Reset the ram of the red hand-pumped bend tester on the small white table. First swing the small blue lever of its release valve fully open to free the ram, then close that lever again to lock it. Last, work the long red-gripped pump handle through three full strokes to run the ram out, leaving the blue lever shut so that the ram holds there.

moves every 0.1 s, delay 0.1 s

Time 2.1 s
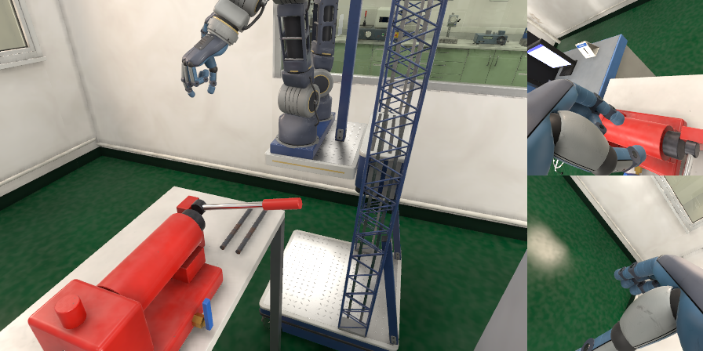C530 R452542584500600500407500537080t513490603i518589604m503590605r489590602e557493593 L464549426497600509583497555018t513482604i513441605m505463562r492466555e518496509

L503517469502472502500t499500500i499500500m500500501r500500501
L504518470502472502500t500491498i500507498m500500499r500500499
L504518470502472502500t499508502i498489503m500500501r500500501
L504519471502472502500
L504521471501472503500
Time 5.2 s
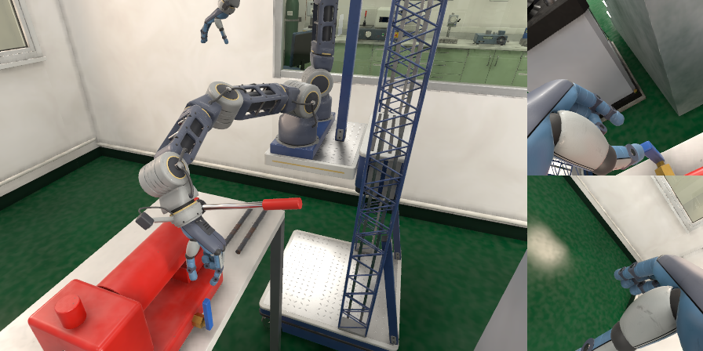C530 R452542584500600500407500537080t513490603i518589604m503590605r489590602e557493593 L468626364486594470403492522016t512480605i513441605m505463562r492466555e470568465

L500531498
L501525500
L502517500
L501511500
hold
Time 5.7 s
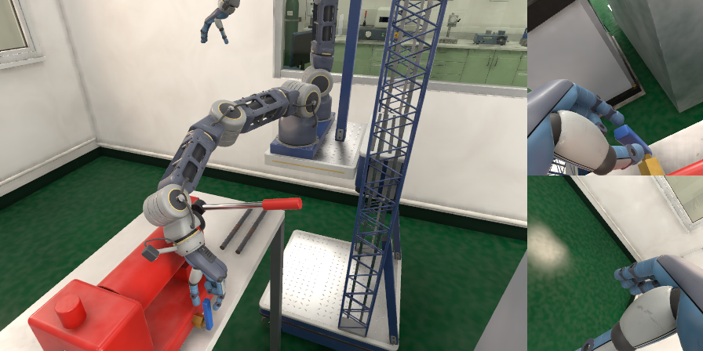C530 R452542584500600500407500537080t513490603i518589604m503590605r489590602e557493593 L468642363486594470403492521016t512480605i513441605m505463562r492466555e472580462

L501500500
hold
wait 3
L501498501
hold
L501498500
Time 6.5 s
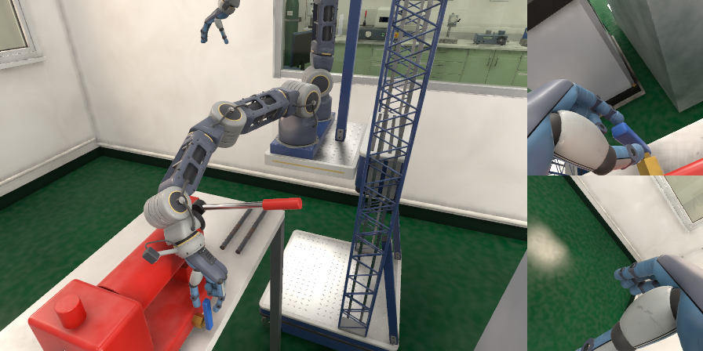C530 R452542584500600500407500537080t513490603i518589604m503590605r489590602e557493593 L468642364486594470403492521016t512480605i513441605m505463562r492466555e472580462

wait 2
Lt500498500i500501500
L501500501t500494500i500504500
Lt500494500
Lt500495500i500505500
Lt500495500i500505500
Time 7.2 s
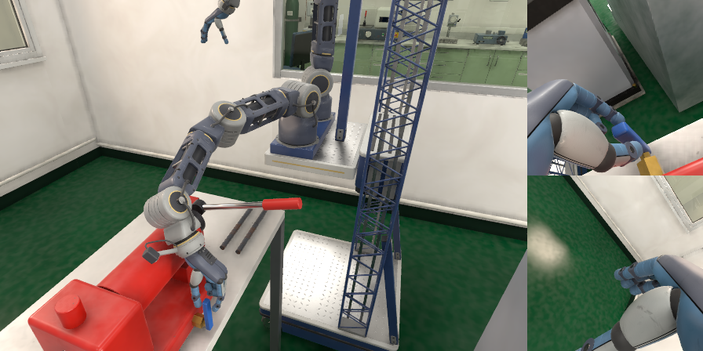C530 R452542584500600500407500537080t513490603i518589604m503590605r489590602e557493593 L468642364486594470403492521010t512476605i513444605m505463562r492466555e472580462

Lt500495500i500505500
Lt500495500i500505500
Lt500499500i501505500
hold
Lt501489496i502510496m500500499r500500499
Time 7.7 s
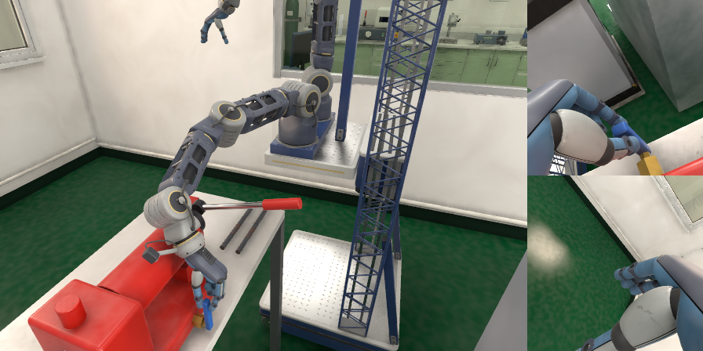C530 R452542584500600500407500537080t513490603i518589604m503590605r489590602e557493593 L468642364486594470403492521003t512472605i513450606m505463562r492466555e472580462

Lt502478491i503519491m500500497r500500497
Lt504470486i505525486
Lt504472487m500500497
L502499501m500500497r500500498
L504500506502501501500r500500498
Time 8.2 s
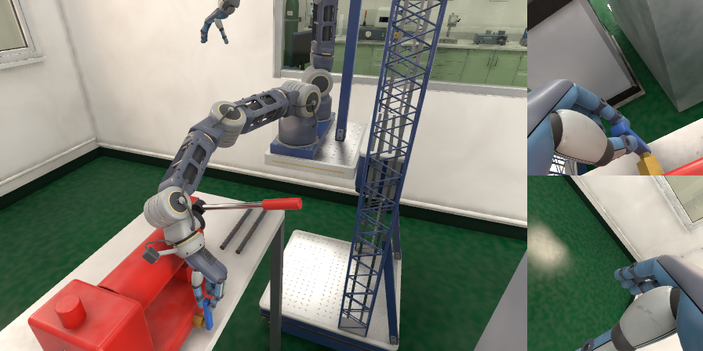C530 R452542584500600500407500537080t513490603i518589604m503590605r489590602e557493593 L468642364486594470403492521000t511470604i515452605m505463559r492466553e472580462

L506501513505501501500t507472486i504523488m500500497r500500498
L509505518507501502500r500500498
L510510521509502503500
L510515520510503503500t507473487m500500498r500500498
L509519517510504503500
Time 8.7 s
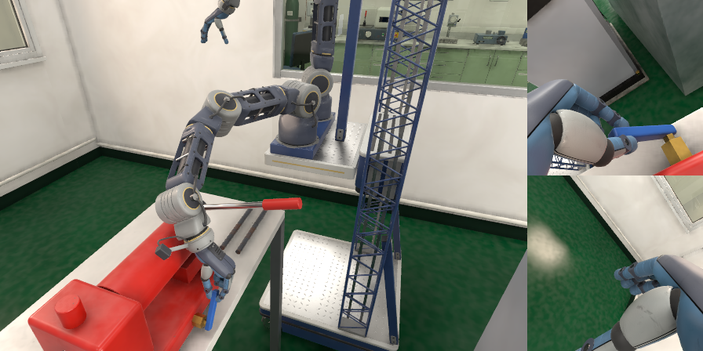C530 R452542584500600500407500537080t513490603i518589604m503590605r489590602e557493593 L471645372482597482404486523000t511470604i514452605m505463556r492466550e468574465

L507523512510505504500
L505525507510506505500m500499498r500499499
L503522503507504504500
L501517501503502502500
L501510500
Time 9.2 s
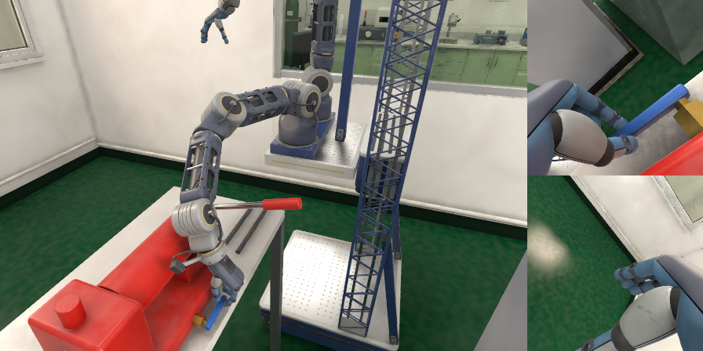C530 R452542584500600500407500537080t513490603i518589604m503590605r489590602e557493593 L473657377475597498407476528001t512471605i514453604m506462553r492465548e472575462

Lt507471486i504521489r499499499
L500506501501500500500
Li504520491
L500504501
L500497501500499500500
L499489501498497499500
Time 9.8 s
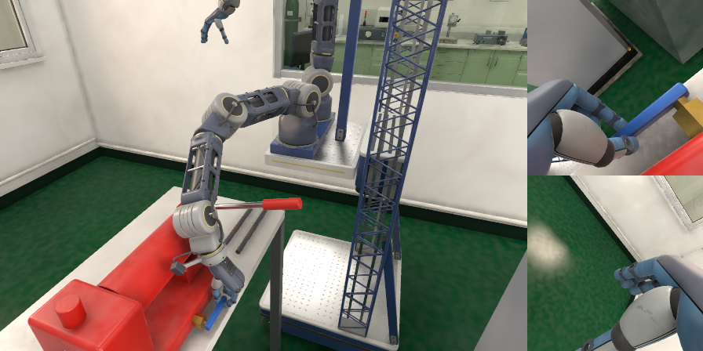C530 R452542584500600500407500537080t513490603i518589604m503590605r489590602e557493593 L474657377475597499407476528001t512471605i514453604m506462553r491464547e472575462

L498479497494495497500
L496472493490494496500
L494472488489495496500t508471486i505522489
L493475482489496496500
L492481478489497497500
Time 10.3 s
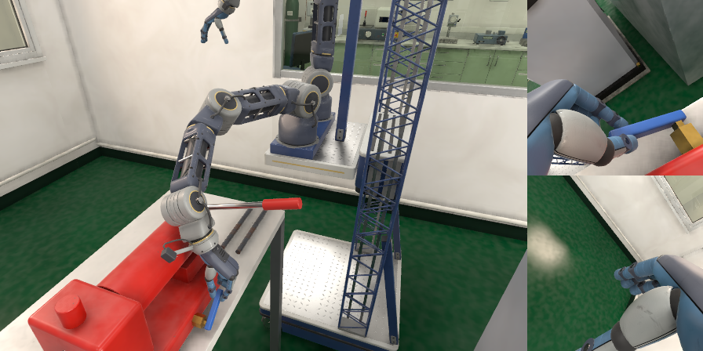C530 R452542584500600500407500537080t513490603i518589604m503590605r489590602e557493593 L472646373482597484404486523001t512470604i513451605m506462553r491464547e468573466

L491487477490498498500
L493492480493499499500
L495496484495499500500
L497498490497499500500
hold
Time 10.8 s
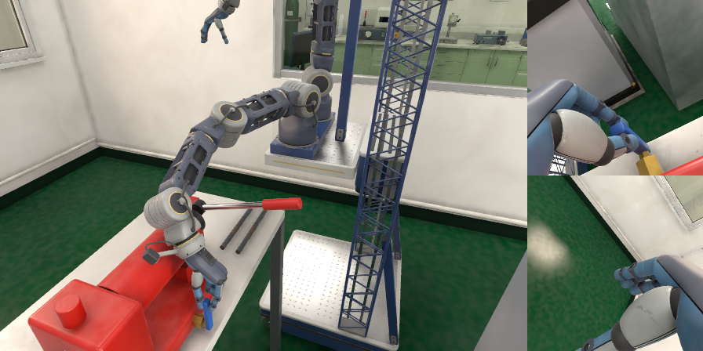C530 R452542584500600500407500537080t513490603i518589604m503590605r489590602e557493593 L467642363486595471403492521000t512469604i513451605m506462553r491464547e473581460

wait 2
L501497498t504486495i502513495
L501495498t501500500i500501500
L501493498t500502500i500498500
L502488499t501504500i500496500
L503480502t501511500i500490500m500500502r500501502
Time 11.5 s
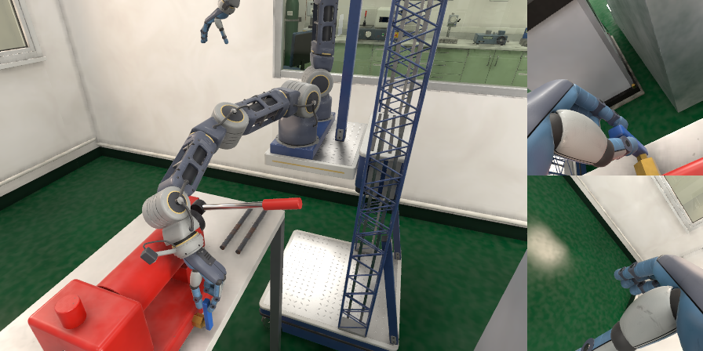C530 R452542584500600500407500537080t513490603i518589604m503590605r489590602e557493593 L467641362486594470403492521004t511472605i513449606m506462553r491464547e473581460

L505472504500502500500t502521499i500482500m500499503r500501504
L509462509503509498500i499485500m500501504r501502505
L514456514505517495500t501510500i500491500m500500505r501501505
L518459519505522493500m500500505r500501504e487450529
L520466522506524492500m500500505r500500503e492453529
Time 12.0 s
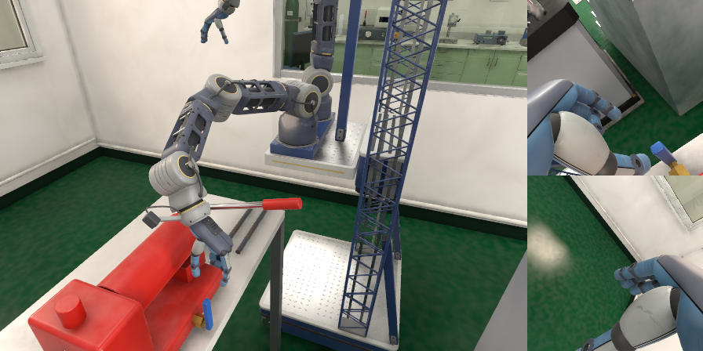C530 R452542584500600500407500537080t513490603i518589604m503590605r489590602e557493593 L472622367485596477408495538031t513491604i513432606m506463558r492466553e468564467

L521471524505524491500t500499500m500501504r500500502
L521475524504524491500t500499500
L520478525504524491500
R502499500 L520479525503524490500
L520481525502524490500
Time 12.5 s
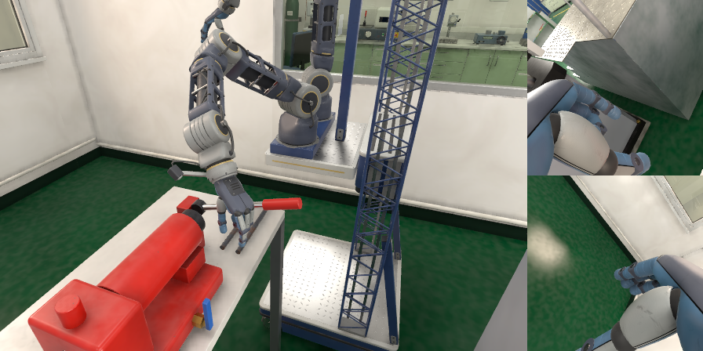C530 R452542584500600500407500537080t513490603i518589604m503590605r489590602e557493593 L483608381495599490435504576030t513490604i513432606m506463562r492466555e468538482

L520483524501524490500
L519484524500524490500
L519485524500524491500
L519487523499524491500
L518489521497523491500
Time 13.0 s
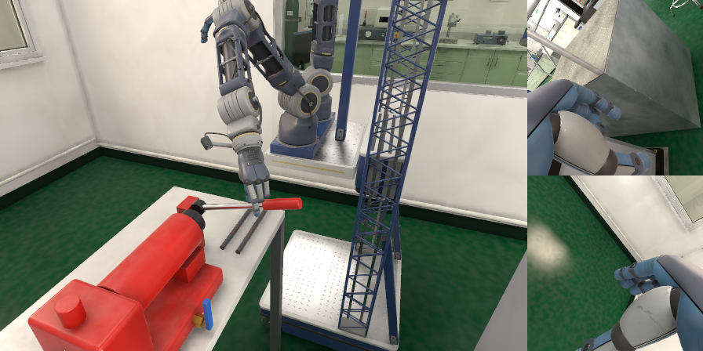C530 R452542584500600500407500537080t513490603i518589604m503590605r489590602e557493593 L493599394509599489478512597030t513490604i513432606m506463562r492466555e481517494

L514492518497519493500
L511495513498514495500
L507497507499508497500
hold
hold
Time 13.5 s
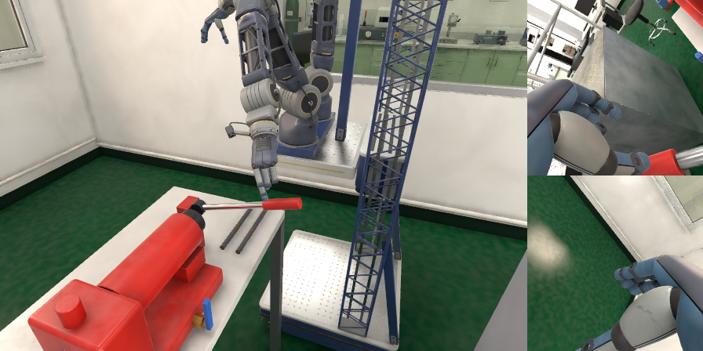C530 R452542584500600500407500537080t513490603i518589604m503590605r489590602e557493593 L499596401515597482507517598030t513490604i513432606m506463562r492466555e493507500

hold
hold
hold
L502500499
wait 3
Lt500501500i500499500
Lt500505501i501494501m499499510r500501504
Lt500512501i502486501m498492527r499498523
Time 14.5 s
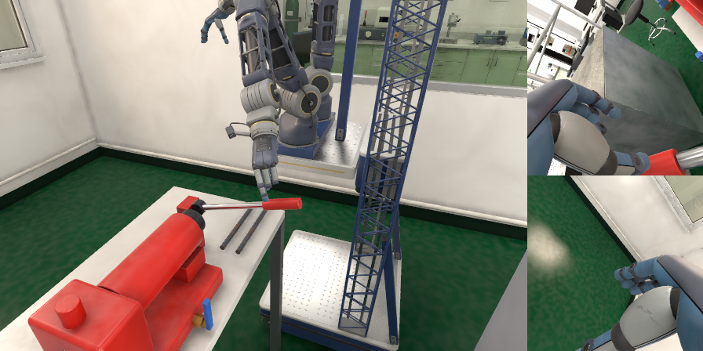C530 R452542584500600500407500537080t513490603i518589604m503590605r489590602e557493593 L499596401515597482506517598030t513490605i513431606m506463563r492466555e493507500

Lt500518499i504483499m498468540r498476543
Lt500516498i504486498m499450533r497452543
Li503492498m499454517r499450526
Lm500476503r500468507
Lm500489499r500484498
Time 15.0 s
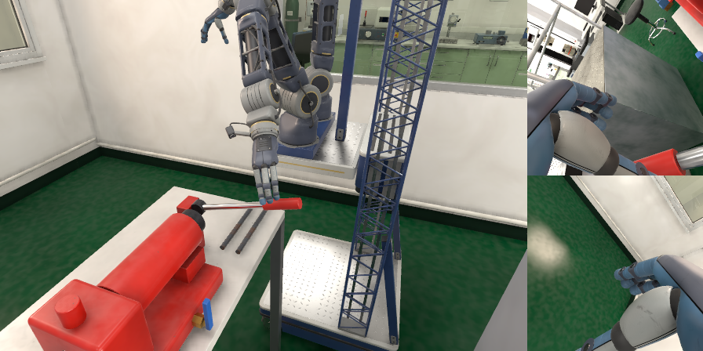C530 R452542584500600500407500537080t513490603i518589604m503590605r489590602e557493593 L499596401515597482506517598081t513510604i517412605m503416606r489423604e493507500

Lr500490498
L504499503499504499500t500489501i500512501m500512500r500508499
L509498508498510497500m500512500
L513500511497516495500t500486501i500513500m500512500
L515503513495521494500t500489500i500510500m500512500r500511500
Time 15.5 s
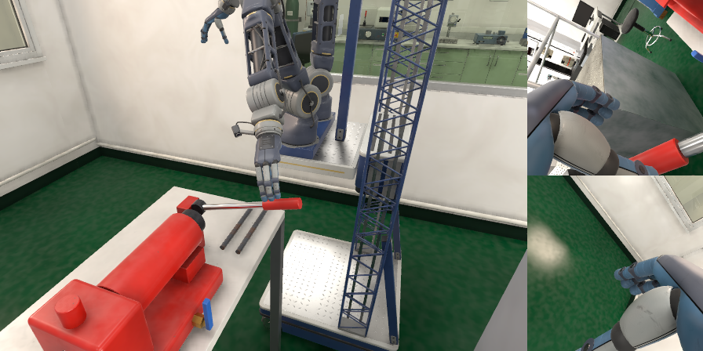C530 R452542584500600500407500537080t513490603i518589604m503590605r489590602e557493593 L501596403517596478517519597066t513501605i518422606m503422605r490423602e497505501

L515513509495519494500t500489500i500511500m500512500r500512500
L514528500496513496500t500488500i500512500m500512500r500512500
L512537493498507499500t500489500i500511500m500512500r500512500
L510536490500503500500t500490500i500511500m500511500r500505500
L507530490t500491500i500505500m500505500r500505500
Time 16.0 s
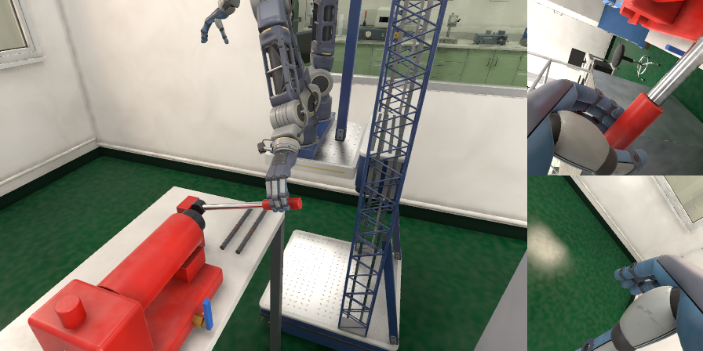C530 R452542584500600500407500537080t513490603i518589604m503590605r489590602e557493593 L508609404517593468542523588034t513485605i518438606m503439606r490439602e504506492

L505522492t500496500i500505500m500504500r500504500
L504513495t500496500
L503505498t501493498i500506499m500504499
Lt500499500i500501500m500501500
Lt500499500
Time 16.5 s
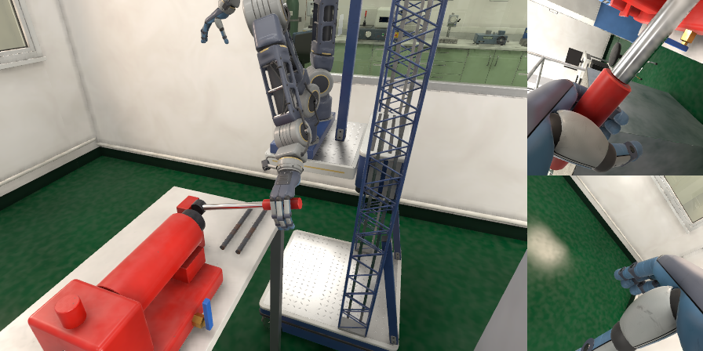C530 R452542584500600500407500537080t513490603i518589604m503590605r489590602e557493593 L510618401517593468542523588019t513476604i518445605m503445605r490444602e500513482

Lt499502500
Lt500501500
hold
hold
hold
L500499500
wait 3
L501514499502500507500t500495500i500506500m500506500r500506500
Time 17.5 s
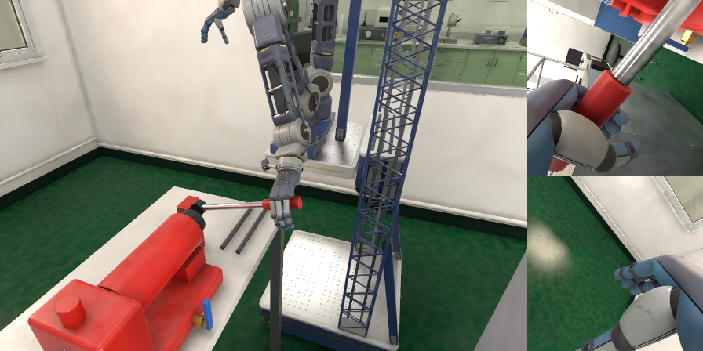C530 R452542584500600500407500537080t513490603i518589604m503590605r489590602e557493593 L510618401517593468542523588020t513477604i518445606m503445605r490444602e500513482

L502530498505500514500
L503543499507500516500i500506500m500506500r500506500e514527463
L501551501507500516500t500496500i500507499m500506499r500506500
L496555503506500516500t500496500i500506500m500506500r500506500
L492553504506500516500i500506500m500506500r500506500
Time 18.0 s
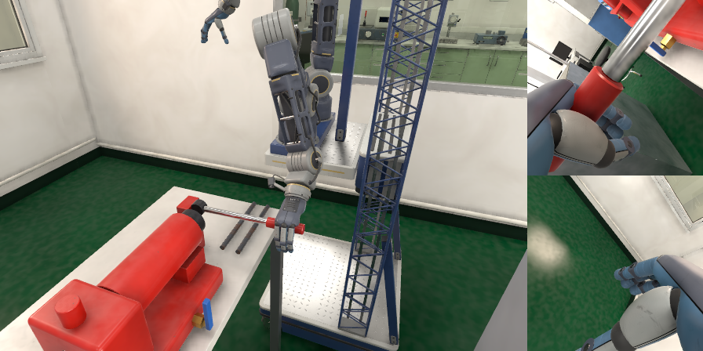C530 R452542584500600500407500537080t513490603i518589604m503590605r489590602e557493593 L509638400492597477536524590006t513472604i518453605m503453605r490452603e506524467

L490541505507500516500t500496500i500505500m500505500r500505499
L491524505506500514500t500496500
L499503502501500503500t500496500
L507487500496500490500t500494498i500505498m500502499r500505500
L510467498494501485500t502481491i499513494m501505497
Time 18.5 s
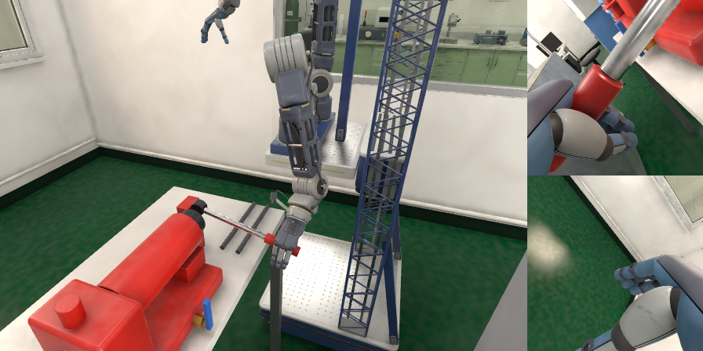C530 R452542584500600500407500537080t513490603i518589604m503590605r489590602e557493593 L505649402476596484532523592000t513467605i518458606m503458605r490458602e512537456

L510451498493501484500t504470482i498520489m501509494
L506445499493500483500t505469480i498521488m501509494
L502446501493500483500t506471482i500523487
L500458502493500483500i499521488
L501475501494499486500
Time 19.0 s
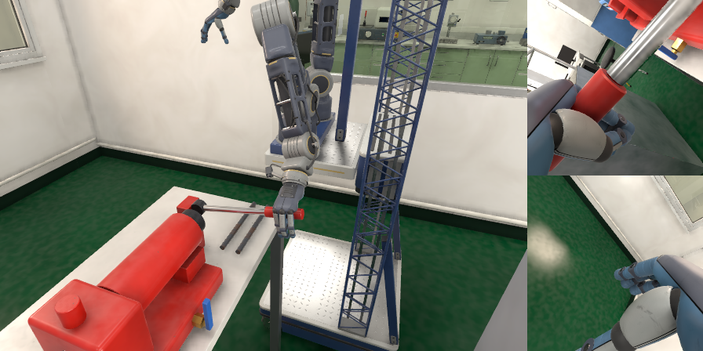C530 R452542584500600500407500537080t513490603i518589604m503590605r489590602e557493593 L509623400505596472540524589000t511461602i518460604m504460604r490462602e505518474

L502498500499499497500i498519489m501509495
L503519500504500509500t507473483i498518490
L503538500506500515500
L501551501506500517500
L496556503506500517500i498519489
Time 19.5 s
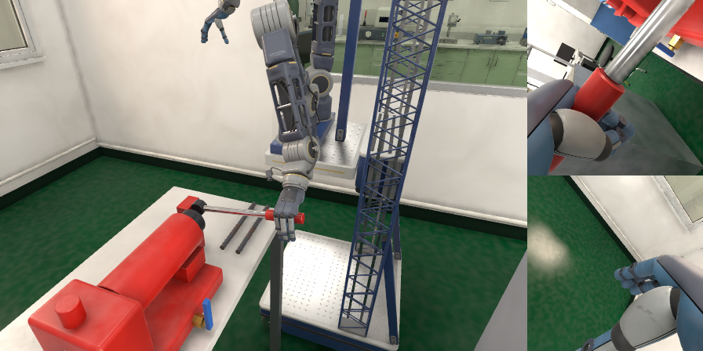C530 R452542584500600500407500537080t513490603i518589604m503590605r489590602e557493593 L509631400499597475537523590000t511460601i517461604m503460604r490462602e505519472

L492554505506500516500
L490541506506501516500
L492525505505501514500
L500503502501500503500
L507486500497500490500
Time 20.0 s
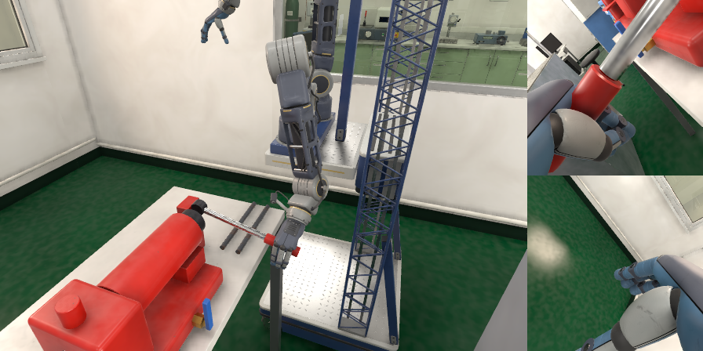C530 R452542584500600500407500537080t513490603i518589604m503590605r489590602e557493593 L505650402472595485531524592000t511460601i517462604m503460604r490462602e513537455

L510467498494500485500
L510452498493500484500
L505446499493500484500
L502447501493500483500
L501459502493500483500
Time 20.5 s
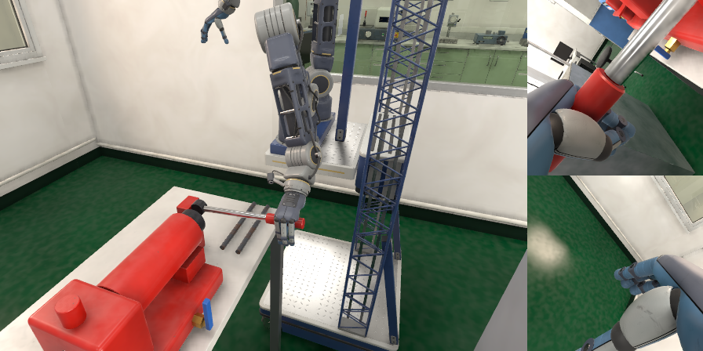C530 R452542584500600500407500537080t513490603i518589604m503590605r489590602e557493593 L509628400500597475538524589000t511460601i517462604m503460604r490462602e507521469

L501475501494500486500
L502498501499500498500
L503519501503500510500
L503538500505500515500
L502551501506500516500
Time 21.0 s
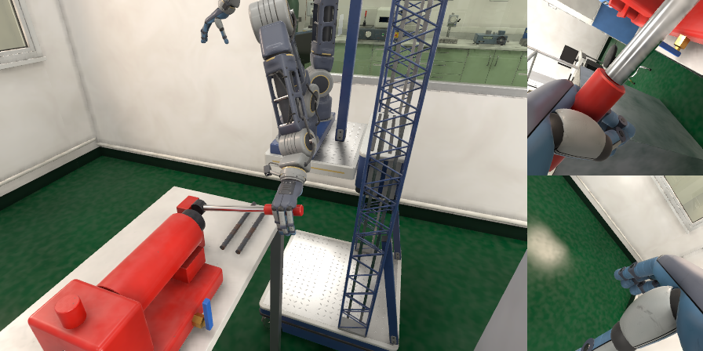C530 R452542584500600500407500537080t513490603i518589604m503590605r489590602e557493593 L509628400502596474538524589000t511460601i517462604m503460604r490462602e506519472

L497556503507500517500
L492554505506500517500
L490541506506500517500
L492525505505500514500
L499503502501501503500
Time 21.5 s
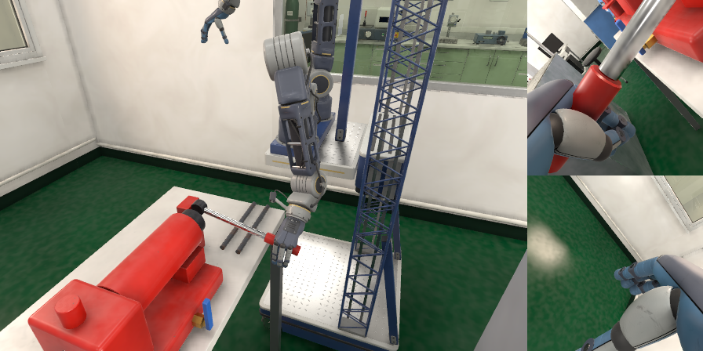C530 R452542584500600500407500537080t513490603i518589604m503590605r489590602e557493593 L505650402475596484531523592000t511460601i517462604m503460604r490462602e512535456

L507487500497501491500
L510468498494500485500
L510453498493500483500
L506447499493500484500
L502448501493500484500
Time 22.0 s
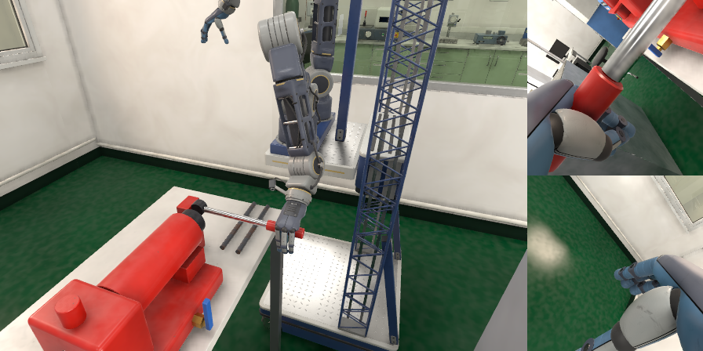C530 R452542584500600500407500537080t513490603i518589604m503590605r489590602e557493593 L509635400494597477537523590000t511460601i517462604m503460604r490462602e509526465

L501460501493500484500
L501474501493500485500
L502487501496500490500
hold
L502499500499500500500
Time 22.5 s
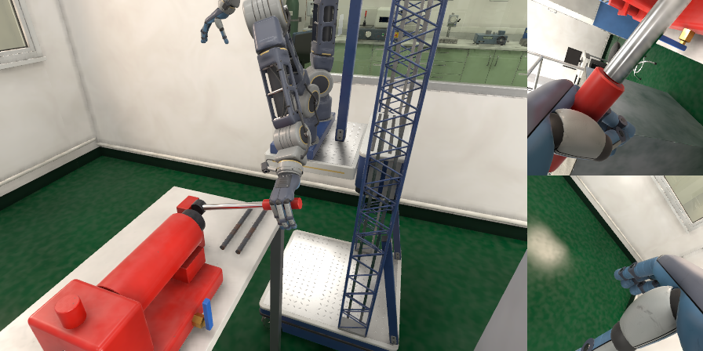C530 R452542584500600500407500537080t513490603i518589604m503590605r489590602e557493593 L510619400517593468542522588000t511460601i517462604m503460604r490462602e500515480

hold
L501499501
Lt505480488i498514492m501507496
L501498501t502493497i499505498m501503499
L501497502t500501500i500499500m500499500r500499500
L501496502t500503500i500497500m500497500r500496500
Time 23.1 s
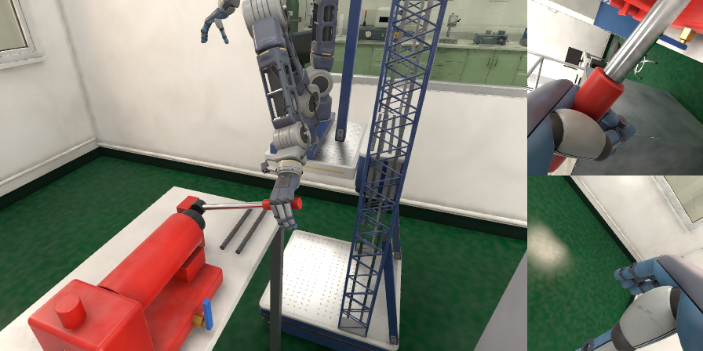C530 R452542584500600500407500537080t513490603i518589604m503590605r489590602e557493593 L510619400517593468542522588000t510460601i518461604m502460604r490462602e500515481

L500495502t500505500i500495500m500494500r500494500
L500492503t501518502i501481499m499483501r499477502
L500488505t502530503i500463497m499474502r500470501
L498480507t502530502i500462494m501470500r500468500
L495473509t501522501i499476498m502479500
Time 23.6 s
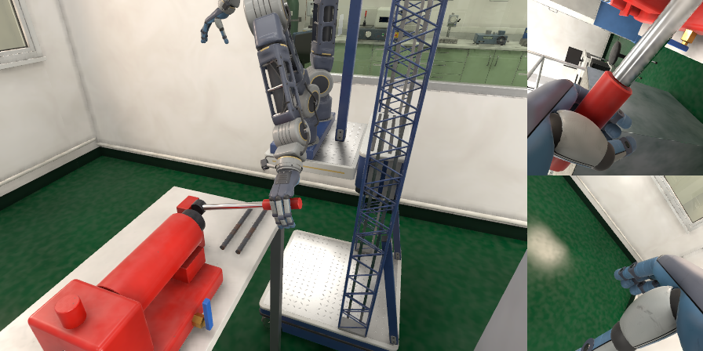C530 R452542584500600500407500537080t513490603i518589604m503590605r489590602e557493593 L509616402517593468542523588032t511482605i518436605m501439606r489438604e502511485

L494463513i500494501
L493455516i500503503r500497499
L493452516
L493454516
L494460514
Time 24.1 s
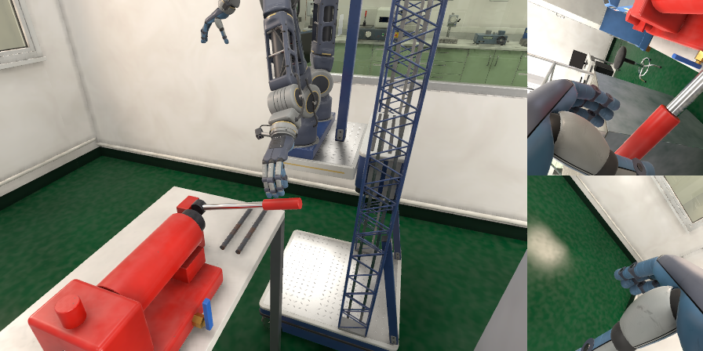C530 R452542584500600500407500537080t513490603i518589604m503590605r489590602e557493593 L505593409517593467542523588062t512498605i518423605m504424605r489423602e513498507

L495467511
L497477508
L499486505
L500493502
hold
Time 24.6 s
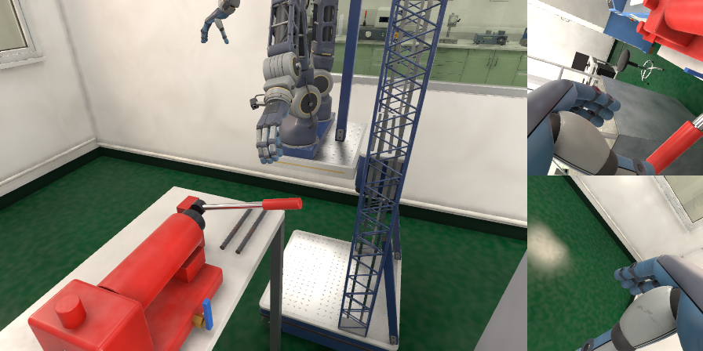C530 R452542584500600500407500537080t513490603i518589604m503590605r489590602e557493593 L503580414517593468542523588062t512498605i518423606m504424605r489423602e518495516

L501499499
hold
hold
hold
hold
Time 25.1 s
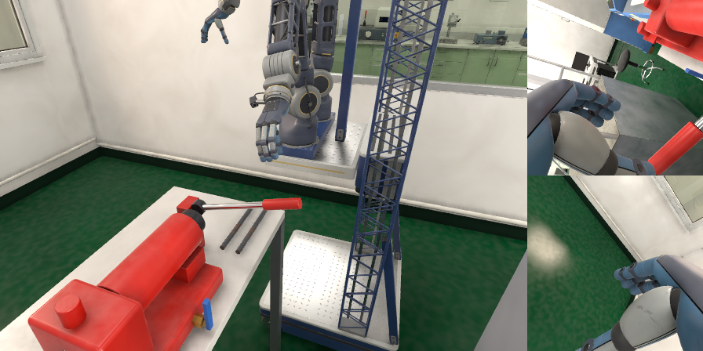C530 R452542584500600500407500537080t513490603i518589604m503590605r489590602e557493593 L503580414517593468542523588062t512498605i518423606m504424605r489423602e518495517

hold
hold
hold
hold
hold
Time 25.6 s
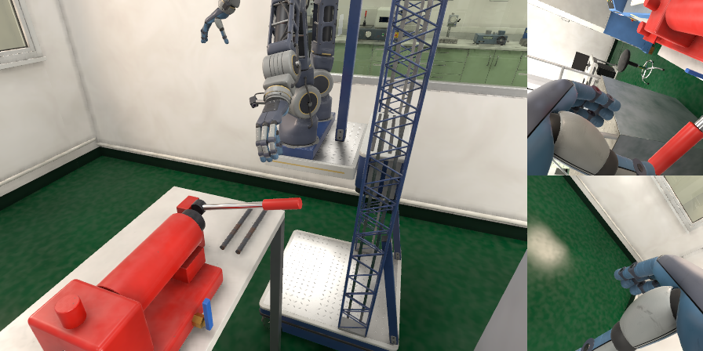C530 R452542584500600500407500537080t513490603i518589604m503590605r489590602e557493593 L503580414517593468542523588062t512498605i518423606m504424605r489423602e518495517

done
